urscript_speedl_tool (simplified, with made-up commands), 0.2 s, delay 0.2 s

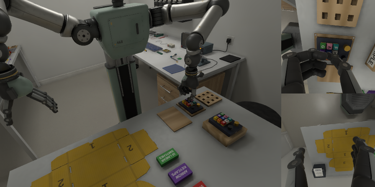R -430 341 428, 0 100 0, 89 0 46, 126, tips 0 -75 145, 23 74 147, 0 74 147, -23 74 147. L 217 546 713, 0 100 0, 47 0 -88, 0, tips 0 0 145, 23 -11 108, 0 -11 108, -23 -11 108. Base. Camera 603, -6 56 82, 99 10 0

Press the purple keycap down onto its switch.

right: speedl(in_tool([0.000, 0.000, 0.000, 0.00, 0.00, 0.00]), a=5)
right: rq_move(0)
right: set_thumb([0.000, 0.000, 0.000])
right: set_index([0.000, 0.000, 0.000])
right: set_middle([0.000, 0.000, 0.000])
right: set_ring([0.000, 0.000, 0.000])
left: speedl(in_tool([0.001, 0.000, 0.091, 0.00, 0.00, 0.00]), a=5)
left: rq_move(255)
left: set_thumb([0.000, 0.000, 0.000])
left: set_index([0.000, 0.000, 0.000])
left: set_middle([0.000, 0.000, 0.000])
left: set_ring([0.000, 0.000, 0.000])
set_base([0.000, 0.000, 0.00])
